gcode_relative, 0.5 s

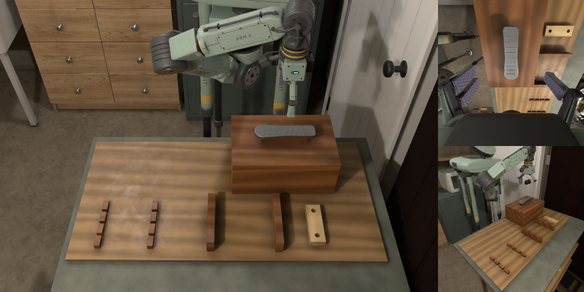R 508 160 287, 0 0 -100, 99 14 0, 120. Base. Camera 1466 131 1097, -68 -11 -72, -15 99 -1

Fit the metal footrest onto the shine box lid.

M2
